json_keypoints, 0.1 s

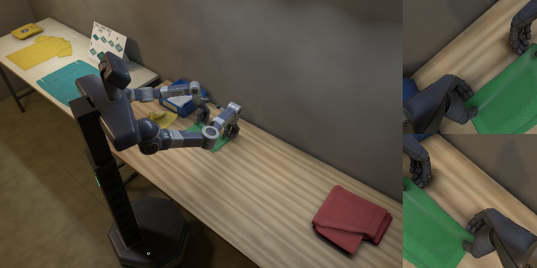R 592 -82 827, -55 -5 -84, 77 37 -52, 24, tips 15 27 124, 21 67 125, 4 66 126, -13 66 122, -27 68 110. L 545 113 826, -50 -21 -84, -85 -3 52, 25, tips 15 -27 124, 21 -67 125, 4 -66 126, -13 -66 121, -28 -68 109. Base. Camera -253 -1320 2305, 35 63 -69, 84 -53 -6
{"right": {"points": [657.9, -76.2, 927.5, 575.4, -90.2, 838.7, 609.5, -73.7, 815.5], "thumb": [14.9, 27.3, 124.3], "index": [21.0, 67.0, 125.4], "middle": [4.4, 66.4, 125.7], "ring": [-12.8, 66.0, 121.5], "little": [-27.3, 68.2, 109.5]}, "left": {"points": [605.2, 138.5, 926.5, 525.8, 112.2, 837.7, 563.9, 113.6, 814.4], "thumb": [15.0, -27.1, 124.2], "index": [20.8, -66.9, 125.3], "middle": [4.1, -66.5, 125.6], "ring": [-12.7, -66.1, 121.5], "little": [-27.8, -68.4, 109.0]}, "base": [0.0, 0.0, 0.000]}

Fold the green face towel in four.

{"right": {"points": [658.4, -75.8, 928.6, 576.2, -89.7, 839.6, 609.6, -73.5, 816.9], "thumb": [14.7, 27.1, 124.6], "index": [20.6, 65.7, 125.3], "middle": [4.4, 66.2, 125.8], "ring": [-13.0, 66.2, 121.1], "little": [-27.2, 68.6, 109.5]}, "left": {"points": [605.3, 138.6, 927.2, 526.4, 112.2, 838.0, 563.5, 113.6, 815.4], "thumb": [14.9, -27.7, 124.2], "index": [20.7, -66.1, 125.4], "middle": [4.1, -65.8, 125.4], "ring": [-13.0, -66.3, 121.2], "little": [-27.7, -68.8, 108.9]}, "base": [0.0, -0.1, 0.000]}
